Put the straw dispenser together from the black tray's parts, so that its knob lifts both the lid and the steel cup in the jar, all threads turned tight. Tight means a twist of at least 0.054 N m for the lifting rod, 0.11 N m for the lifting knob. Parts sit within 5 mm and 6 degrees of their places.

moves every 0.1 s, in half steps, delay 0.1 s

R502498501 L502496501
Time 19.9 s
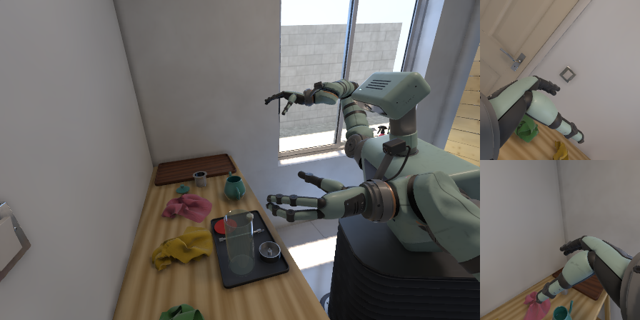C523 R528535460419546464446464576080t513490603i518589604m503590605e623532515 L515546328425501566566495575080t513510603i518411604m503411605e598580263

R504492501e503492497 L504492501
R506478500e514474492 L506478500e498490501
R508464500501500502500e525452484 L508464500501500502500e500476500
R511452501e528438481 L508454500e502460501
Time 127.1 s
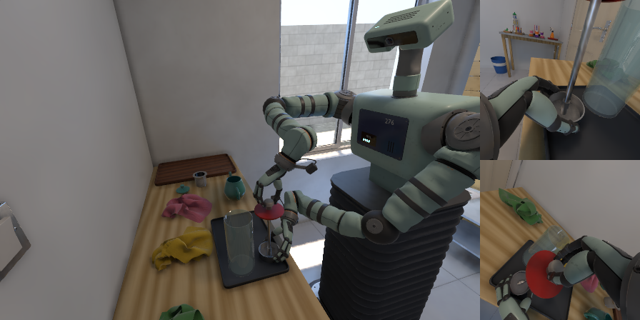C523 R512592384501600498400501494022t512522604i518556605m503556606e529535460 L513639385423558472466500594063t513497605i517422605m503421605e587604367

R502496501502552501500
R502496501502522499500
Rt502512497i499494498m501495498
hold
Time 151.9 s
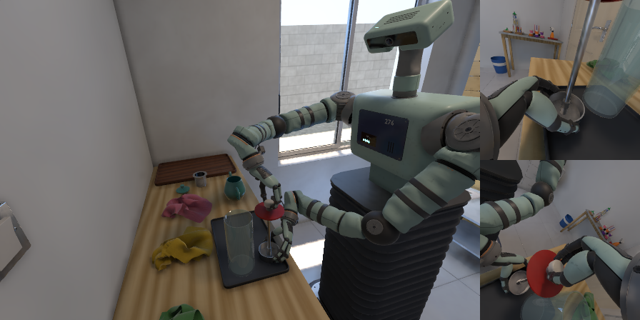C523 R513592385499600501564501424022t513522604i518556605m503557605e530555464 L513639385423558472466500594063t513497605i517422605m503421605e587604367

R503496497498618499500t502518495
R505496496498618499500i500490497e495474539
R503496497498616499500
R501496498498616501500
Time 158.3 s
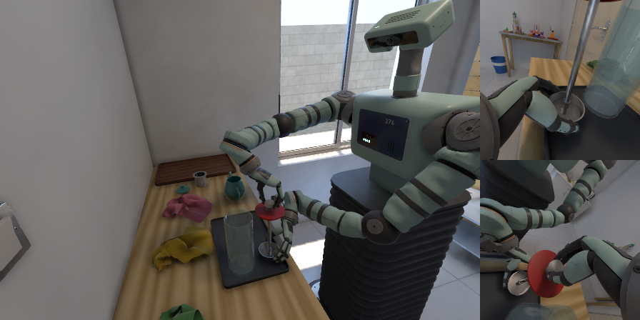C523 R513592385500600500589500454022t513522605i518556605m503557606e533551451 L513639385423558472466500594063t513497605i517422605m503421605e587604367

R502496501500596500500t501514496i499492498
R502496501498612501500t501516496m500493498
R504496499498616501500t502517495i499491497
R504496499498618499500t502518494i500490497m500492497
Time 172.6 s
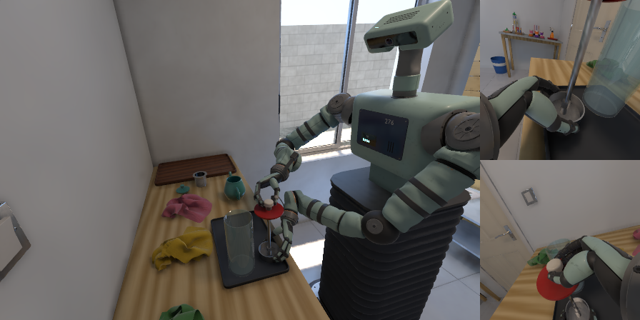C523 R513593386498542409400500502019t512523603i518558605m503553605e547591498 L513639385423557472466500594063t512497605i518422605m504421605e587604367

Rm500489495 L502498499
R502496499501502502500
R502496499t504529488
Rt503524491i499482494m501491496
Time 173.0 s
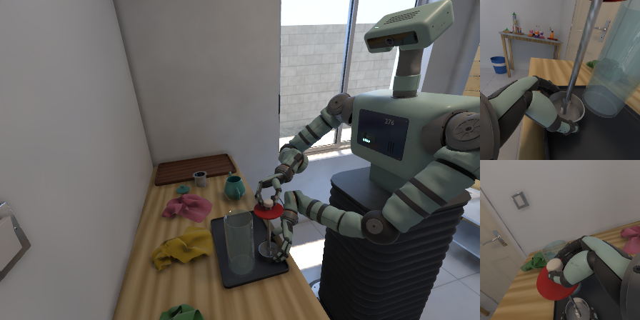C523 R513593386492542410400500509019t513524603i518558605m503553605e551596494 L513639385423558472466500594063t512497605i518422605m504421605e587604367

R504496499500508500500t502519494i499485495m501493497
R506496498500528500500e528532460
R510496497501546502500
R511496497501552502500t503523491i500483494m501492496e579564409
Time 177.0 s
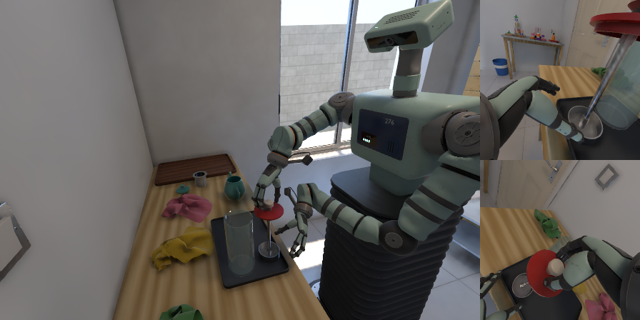C523 R513592384503600495419499441044t513511605i518567605m504567605e535575470 L526631381423557473467500595080t513510603i517411604m503410606e599611364

R503498497 L499482392488524502500
L484474411484532503500
R501498502500500500500 L473470431480536504500
L466468448478540504500
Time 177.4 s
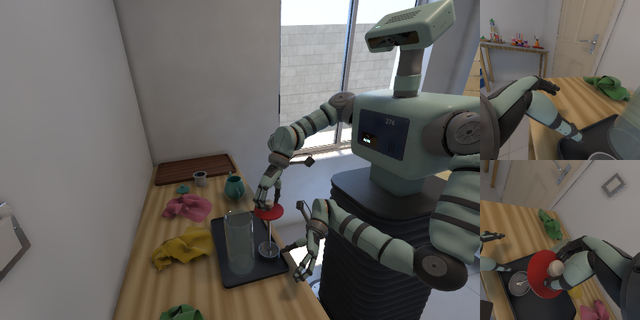C523 R513593384500600499423499437044t513511605i518567605m504567605e535574469 L524627360417553484487510599080t513510603i517411604m503410606e599604334

R503496503 L461468461478544504500
L460468470476544505500
L461468474476546505500
L462468478478546504500
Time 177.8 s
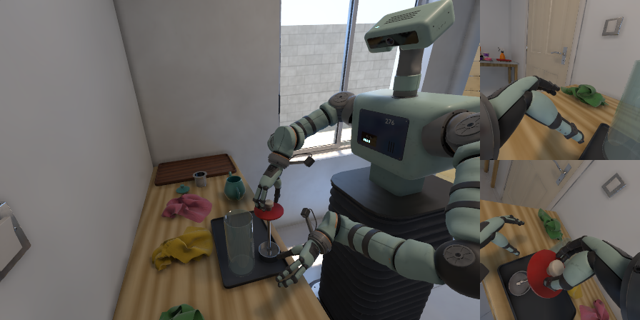C523 R513593384500600499423499437044t513511605i518567605m504567605e535574469 L516622352413549500514525596080t513510603i517411604m503410606e591582315

L463468482478546504500
L463470482476548505500
L464470484476548505500
L466472483476546505500
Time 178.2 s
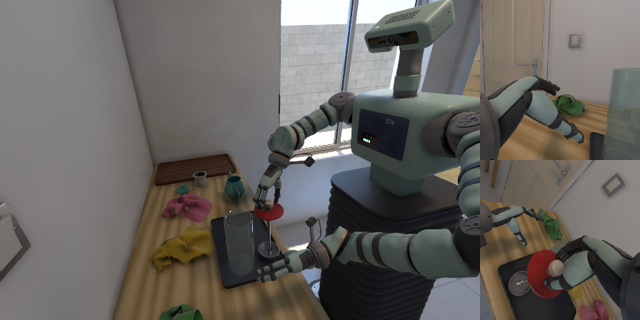C523 R513593384500600499423499437044t513511605i518567605m504567605e535574469 L506615348416547526548544576080t513510603i517411604m503410606e587562308

L468472483477548507500
L468472484477548507500e489444499
L470472484476548505500e489452503
L471472481477548507500e488464508
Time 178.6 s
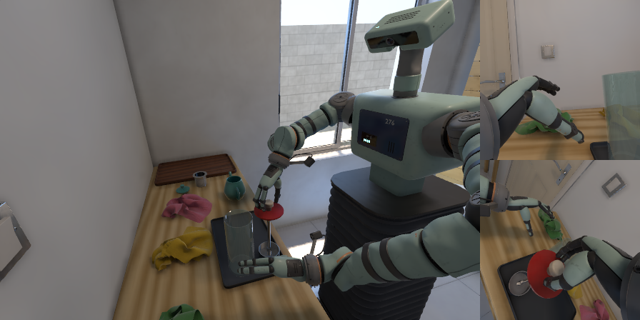C523 R513593384500600499423500437044t513511605i518567605m504567605e535574469 L499609344426550546567558545080t513510603i517411604m503410606e585549306

L473474481477548507500
L476476482477548507500
L480478483477546507500e483502513
L485482486483536505500e487508512
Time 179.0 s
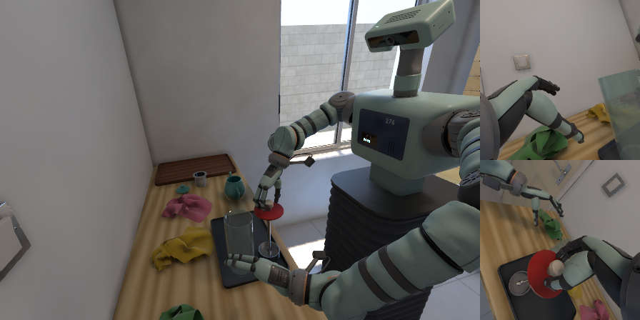C523 R513593384500600499423500437044t513511605i518567605m504567605e535574469 L493605340443556560574567508080t513510603i517411604m503410606e582542308

L491488492489524503500
L498490499494512502500
hold
hold
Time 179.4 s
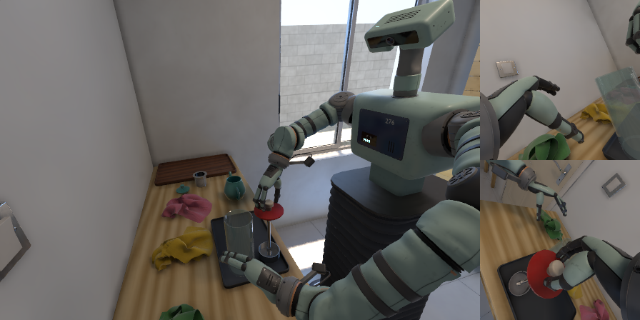C523 R513593384500600499423500437044t513511605i518567605m504567605e535574469 L491603338452559564573568492080t513510603i517411604m503410606e580543310

hold
hold
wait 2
R502496506 L501496504
R500496506
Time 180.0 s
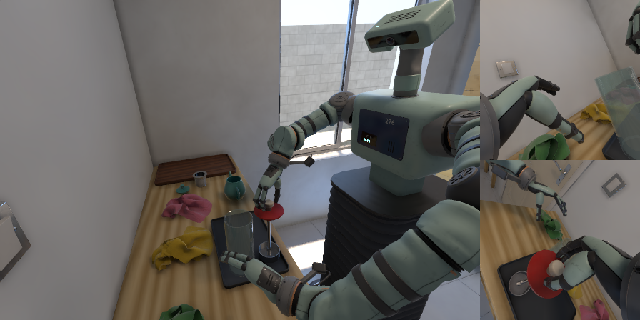C523 R513592384500600499423500437044t513511605i518567605m504567605e535574469 L492603338451559564573568492080t513510603i517411604m503410606e580543310

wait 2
Rt500502500i500498500m500498500
R501498504t500506500i500495500m500495500
R499498504
Rt500505500i500495500m500495500
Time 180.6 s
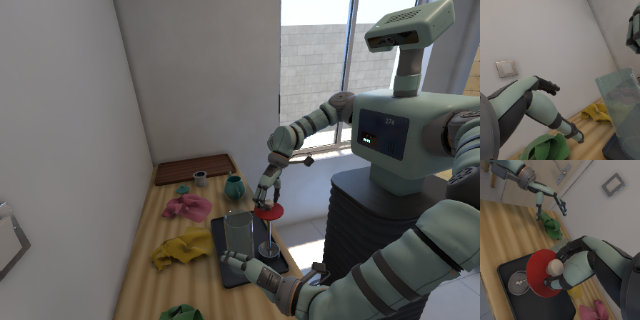C523 R513592384500600499423500437042t513512605i518566605m504566605e535574470 L491603338451559564573568492080t513510603i517411604m503410606e580543310

Rt500504500i500494500m500495500
R502496501t500504500i500494500m500495500
Rt500504500i500494500m500495500
Rt500505500i500494500m500495500
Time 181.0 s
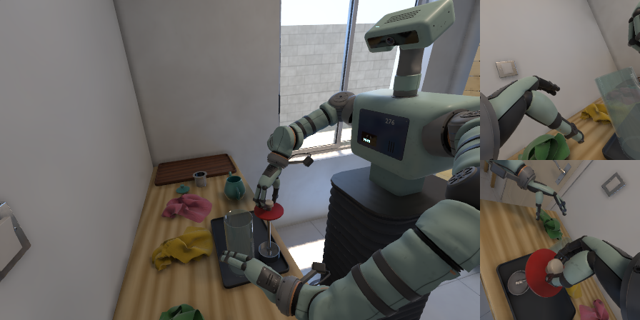C523 R512593384500600499423500437028t513518605i518559606m504559605e535574470 L491603338451559564573568492080t513510603i517411604m503410606e580543310

Rt499500500i500499500m500495500
Rt500502499i499497499m500499499
Rt500509498i499494498m500499499
Rt501516496i499490497m500497498
Rt502518496i500489497m500496499
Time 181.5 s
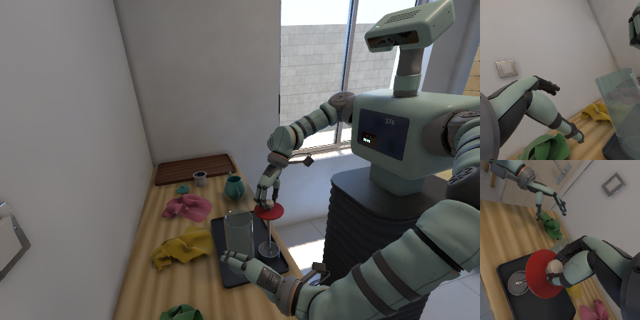C523 R512592384500600499423500437024t513519605i518556605m504556605e535573470 L491603338451559564573568492080t513510603i517411604m503410606e580543310

hold
Rt503516496m500495499
Ri499491497m500495498
hold
Rt502515496
hold
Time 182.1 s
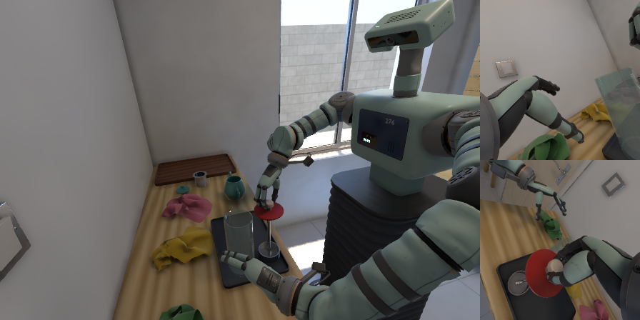C523 R512592384500600499423499437022t514521605i518556605m504556605e535573470 L491603338451559564573568492080t513510603i517411604m503410606e580543310

hold
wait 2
R501490504
R501478504
R503462503t501515496
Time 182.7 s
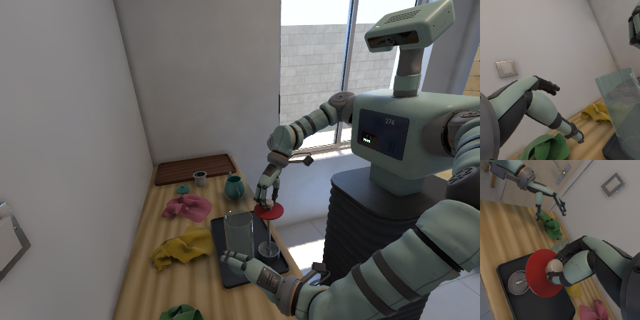C523 R512592384500600499423500437022t514521605i518556605m503556605e535573470 L491603338451559564573568492080t513510603i517411604m503410606e580543310

R503448503t500515496
R505426511t499515496
R508406520
R507390525
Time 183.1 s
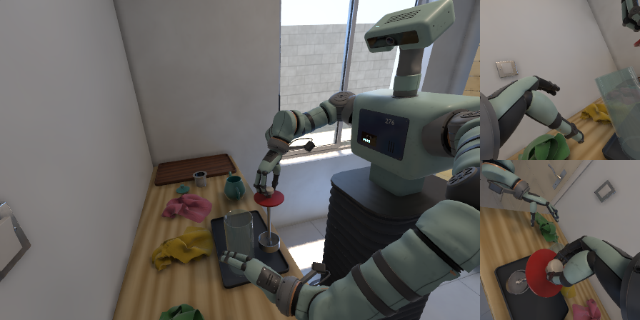C523 R513579386500600499423499437022t513521605i518556605m503556605e532567469 L491603338451559564573568492080t513510603i517411604m503410606e580543310

R505380524
R494376516e485414492
R480378504e494418479
R457394482e503430455
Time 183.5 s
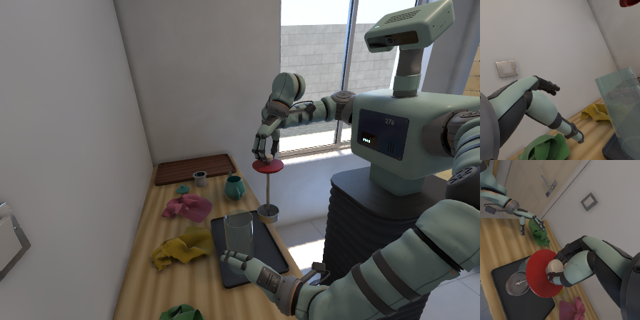C523 R513557389500600499423499437022t512521605i518556605m503556605e528550469 L491603338451559564573568492080t513510603i517411604m503410606e580543310

R436416461
R423456446
R421488444
R438508460
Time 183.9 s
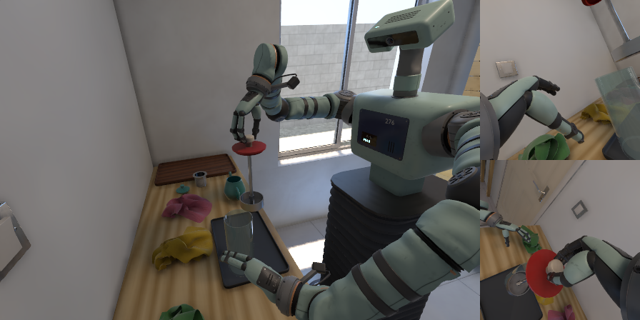C523 R497539379501600500423501436022t512521605i518556605m503556605e530536457 L491603338451559564573568492080t513510603i517411604m503410606e580543310

R460512479
R481508493
hold
hold
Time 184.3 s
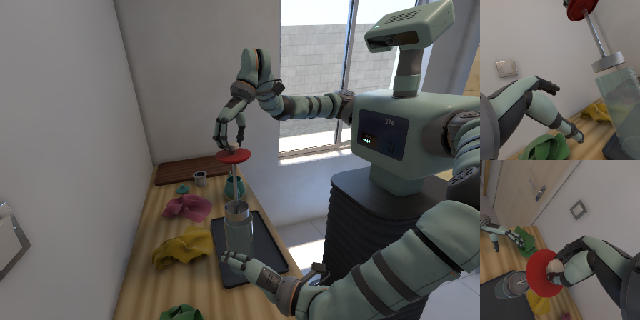C523 R489542375500600500423500437022t512521605i518556605m503556605e533534449 L491603338451559564573568492080t513510603i517411604m503410606e580543310

hold
hold
hold
R503496503
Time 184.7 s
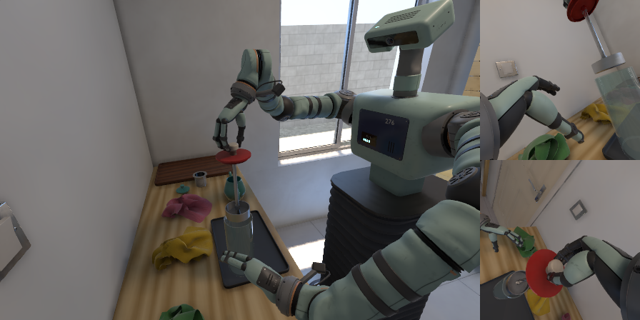C523 R489542374500600499423499437022t512521605i518556605m503556605e533534449 L491603338451559564573568492080t513510603i517411604m503410606e580543310

hold
hold
hold
hold
